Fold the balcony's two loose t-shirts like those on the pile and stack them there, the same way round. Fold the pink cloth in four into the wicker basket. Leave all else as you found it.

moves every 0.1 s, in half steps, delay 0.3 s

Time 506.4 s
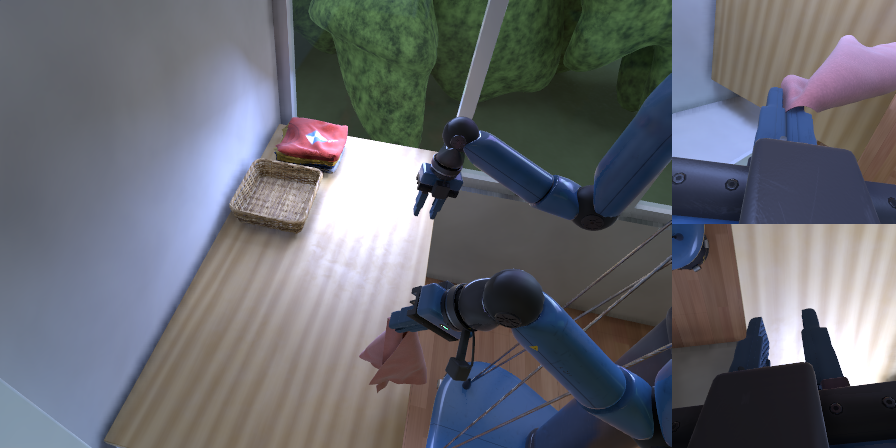C548 R559705441482598491402483510031e640669415 L529672347446580528580559485005e623668305

hold
hold
R498500499497500501500 L499496502497504501500
R494502501 L497494505493508503500
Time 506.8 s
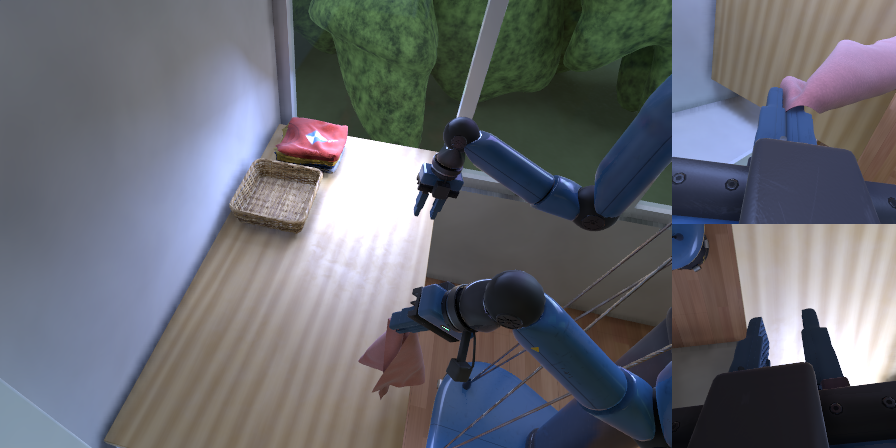C548 R559705441482598491402483510031e640669415 L529672347446580528580559485005e623668305

R491504504494502501500 L495494511491512506500
R488504504492504502500 L493492515489514507500
R488504504492504502500 L492490516487516506500
R489504503493502503503 L493490515487516506500
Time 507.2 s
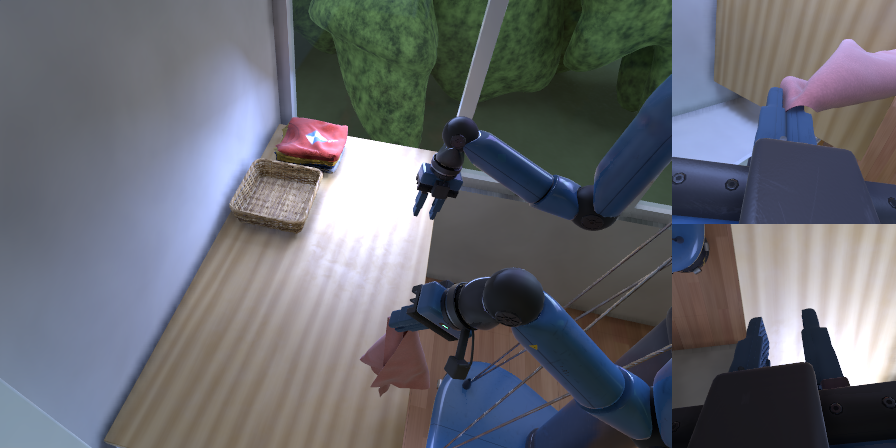C548 R558705441482598490402483510031e639669415 L529672348446580527578559482005e622668306

R487504502493502503500 L493490515488516509500
R487504502493502500500 L493490515488516509500
R489506503492502502500 L493492515487516506500
R489506503492504502500 L493492515487516506500
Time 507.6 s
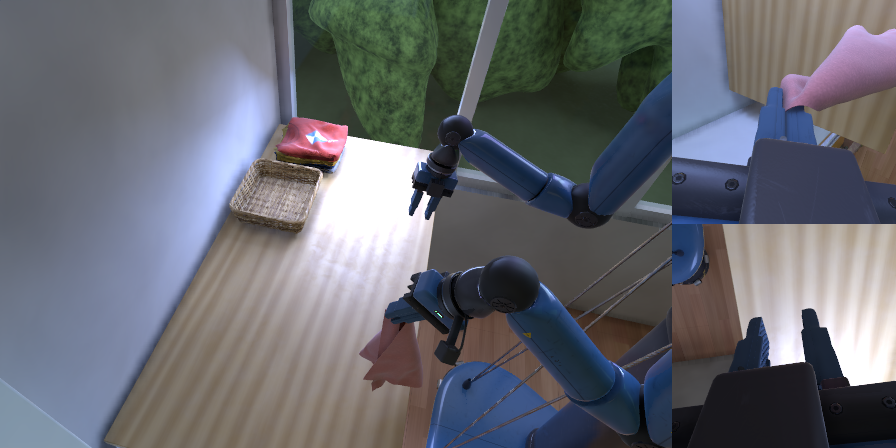C548 R556706442480597485403482513031e637669417 L527670351445580526572561467005e618669307

R487504502492504502500 L495492516487516506500
R486504503492502502500 L495492516487518506500
R487506502492502502503 L493492515488518509500
R487506502493504503500 L495492516488516509500
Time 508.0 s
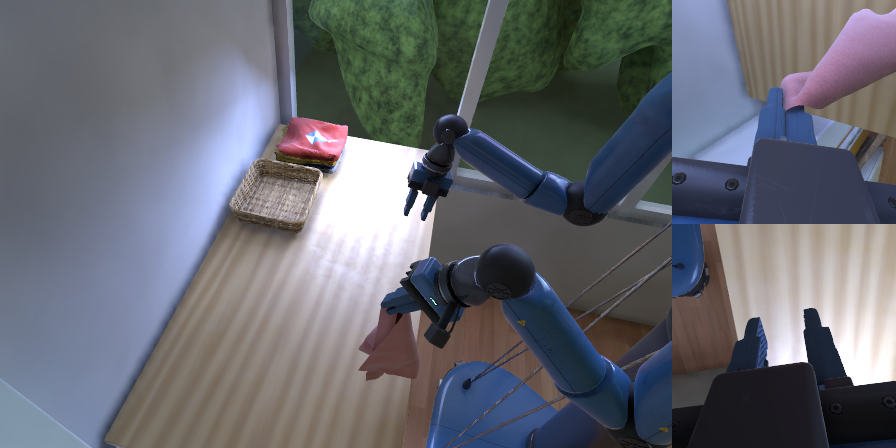C548 R553707443478595479403481517034e634668419 L525668355444579525563560451005e614669309

R487504502493502503500 L495492516489516507500
R489504503492502502504 L495492516487516506500
R487506502492502502500 L494492517486516508500
R487506502493504500500 L494494517486516508500
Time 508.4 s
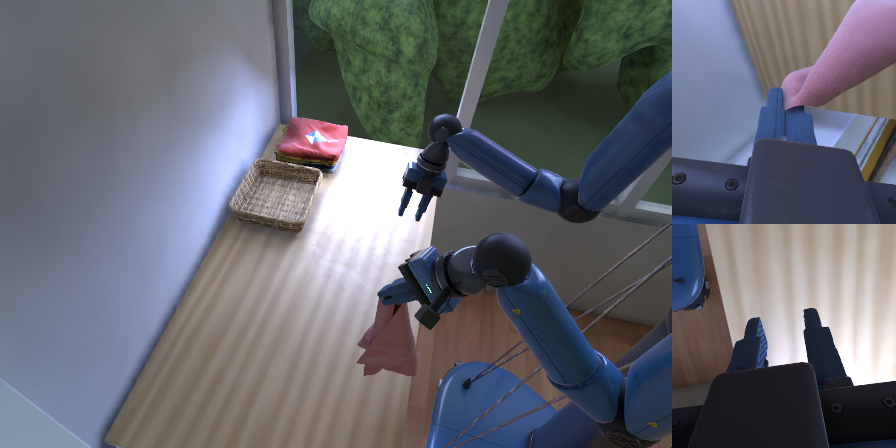C548 R550709443476593473404481520036e632668420 L524666359443578525552558437005e611669310

R487504502493504500500 L494494517487516506500
R487504502493502503500 L495494516489516507500
R489506503493502503500 L497494517489518507500
R488506500492502502503 L497496517487518506500
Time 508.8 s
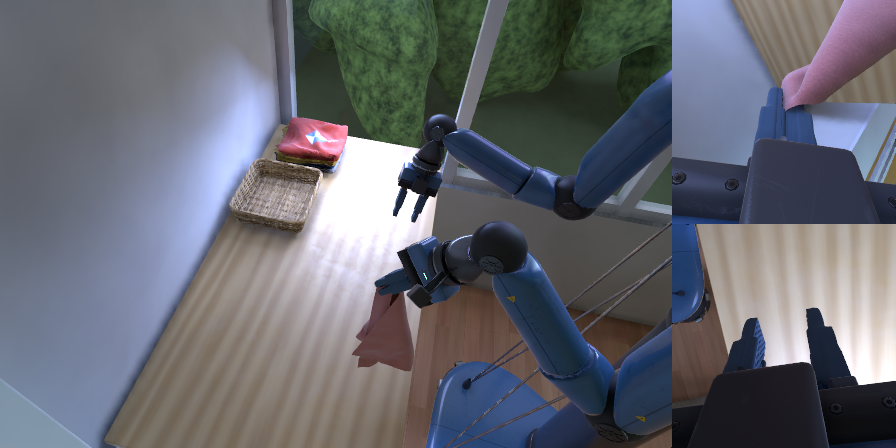C548 R547710443475592469404481523038e630667421 L523665362441578524542554427005e609669312

R487506502491502504500 L495496516487516506500
R487506502491502504504 L494494517489516507500
R487506499492502502500 L496494518489518507500
R486506496492502505500 L497496520487518506500
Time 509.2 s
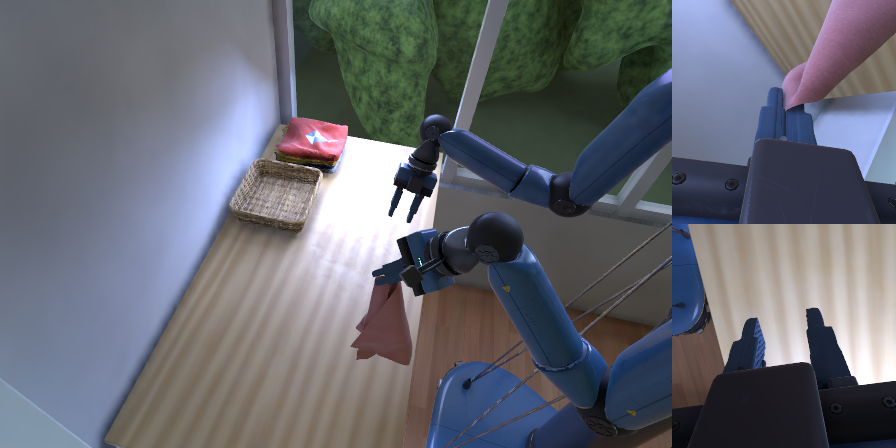C548 R544711444473589464405481525038e628667423 L522664366441577524529548417005e606669314

R486506496492502505500 L497496517487516506500
R486504496491502504500 L497496517487516506500
R485506493491502504500 L497496520489518507500
R485506493491502504503 L497496520489518507500
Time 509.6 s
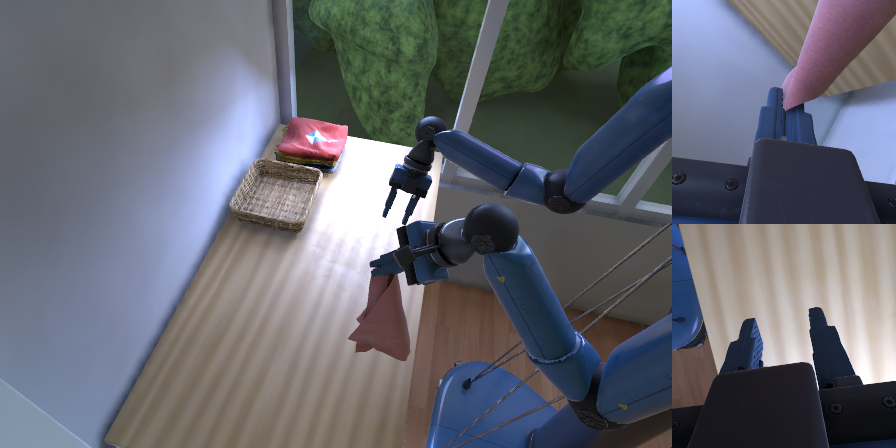C548 R541713443469585458406480528042e626666425 L521663370440576524513539409005e603668317

R485506491492502502500 L496496518487516506500
R485506491493502503505 L496496518487516506500
R485506491492502505500 L497496520487518506500
R485506491491502504500 L498496518489518507500
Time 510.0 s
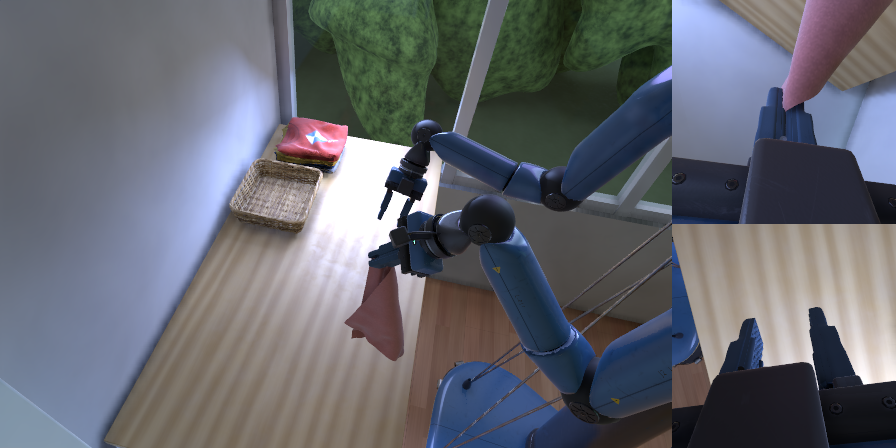C548 R538714442467582453407480531042e625666426 L520662374439575525501532405005e602668318

R485506491491502504500 L497496520489516507500
R484508488491502504500 L497496520487516506500
R484508488491502504500 L497496520487518506500
R484506488492502505503 L497498520487518506500
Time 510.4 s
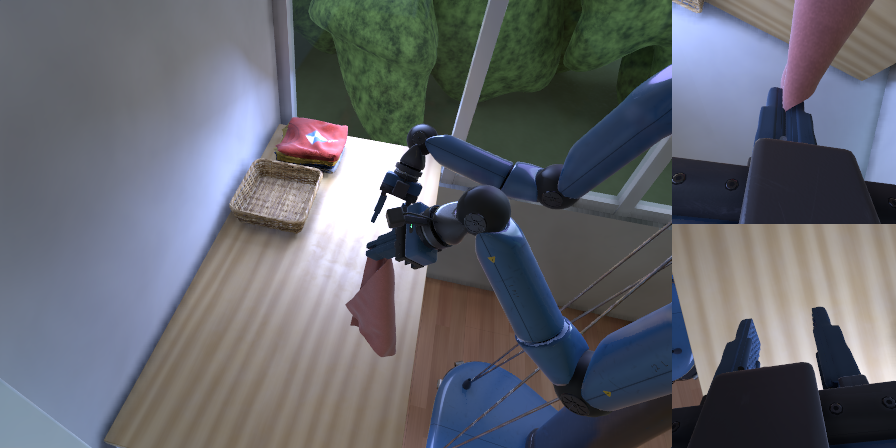C548 R534716440464578449408479533047e623665427 L519661378439575525487522403005e600668320

R484506488492502505500 L499498521487516506500
R484506488492502502500 L499498521489516507500
R487506490493502503500 L499498516491514504500
R491504495496502502500 L500498512493510503500
